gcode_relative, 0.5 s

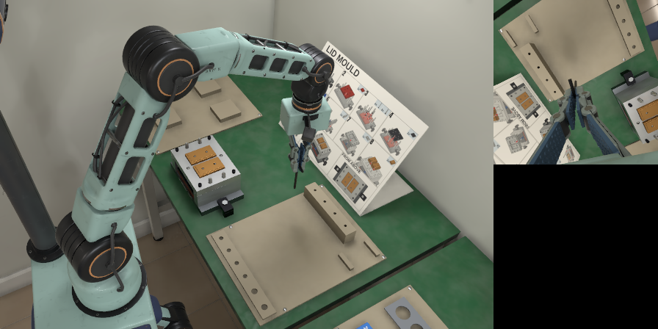R 509 151 202, -2 -1 -100, -100 8 2, 4. Base. Camera 115 -566 1059, 23 64 -73, 94 -33 1

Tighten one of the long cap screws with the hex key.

G91 G1 X-52.6 Y55.1 Z0.2 A0.2 B-0.7 C55.4 S0.0
